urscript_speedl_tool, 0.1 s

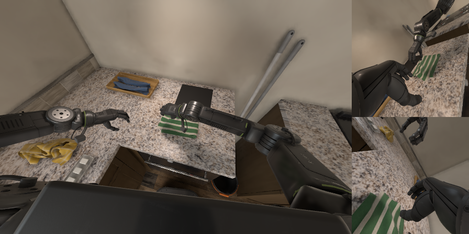R -44 519 379, -14 92 36, -92 -26 31, 38, tips 13 14 104, 17 65 105, 3 65 105, -11 65 102, -23 67 92. L -244 455 282, 30 95 10, -75 30 -60, 47, tips 13 -9 104, 18 -69 105, 3 -70 105, -11 -70 102, -23 -72 92. Base. Head 6 54. Camera 1543, 0 81 58, 100 0 0

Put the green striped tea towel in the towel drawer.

speedl(in_tool([-0.044, -0.168, -0.056, -0.09, -0.04, 0.05]), a=5) # right
rq_move(133) # right
set_thumb([0.000, 0.000, 0.000]) # right
set_index([0.000, 0.000, 0.000]) # right
set_middle([0.000, 0.000, 0.000]) # right
set_ring([0.000, 0.000, 0.000]) # right
set_little([0.000, 0.000, 0.000]) # right
speedl(in_tool([0.000, 0.000, 0.000, 0.00, 0.00, 0.00]), a=5) # left
rq_move(105) # left
set_thumb([0.000, 0.000, 0.000]) # left
set_index([0.000, 0.000, 0.000]) # left
set_middle([0.000, 0.000, 0.000]) # left
set_ring([0.000, 0.000, 0.000]) # left
set_little([0.000, 0.000, 0.000]) # left
set_base([0.000, 0.000, 0.00])
set_head([0.00, 0.00])
